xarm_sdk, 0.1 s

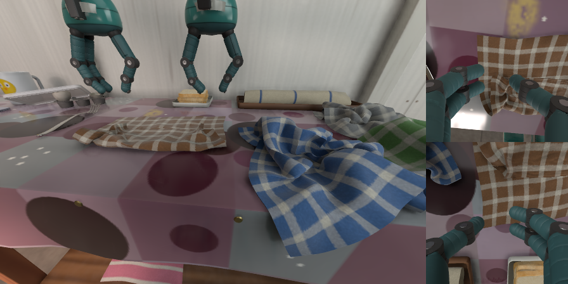R 502 44 888, 0 0 -100, -3 100 0, 30, tips 0 -24 145, 12 22 147, -12 23 147. L 485 251 887, 0 0 -100, 7 -100 0, 29, tips 0 24 145, 12 -23 147, -12 -23 147. Base. Head 6 29. Camera 185 9 925, 87 9 -48, 10 -99 0
right.set_servo_cartesian([502.1, 44.3, 888.0, -179.8, -0.2, -178.0])
right.set_gripper_position(199)
right.move_thumb(0.0, -24.0, 145.2)
right.move_index(11.5, 22.5, 146.6)
right.move_middle(-11.5, 22.7, 146.6)
left.set_servo_cartesian([484.5, 250.6, 887.0, -179.8, 0.3, 3.9])
left.set_gripper_position(198)
left.move_thumb(0.0, 23.5, 145.2)
left.move_index(11.5, -23.2, 146.5)
left.move_middle(-11.5, -22.5, 146.7)
base.move(0.0, 0.0, 0.0)
head.move(5.8, 28.6)

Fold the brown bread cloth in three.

right.set_servo_cartesian([480.6, 48.1, 880.0, -179.8, -0.2, -178.6])
right.set_gripper_position(120)
right.move_thumb(0.0, -20.0, 145.2)
right.move_index(11.5, 17.5, 146.6)
right.move_middle(-11.5, 17.7, 146.6)
left.set_servo_cartesian([469.2, 243.1, 880.0, -179.8, 0.3, 2.4])
left.set_gripper_position(118)
left.move_thumb(0.0, 19.5, 145.2)
left.move_index(11.5, -18.2, 146.5)
left.move_middle(-11.5, -17.5, 146.7)
base.move(-0.1, 0.0, 0.0)
head.move(5.9, 28.6)
